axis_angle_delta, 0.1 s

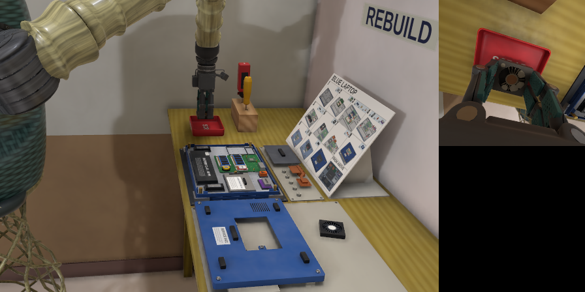R 824 47 72, 0 -1 -100, -60 -80 0, 57. Camera -239 -1053 607, 66 63 -40, 71 -71 5

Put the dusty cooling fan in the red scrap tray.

position: 0.0 0.0 -1.0; gripper: 4.8
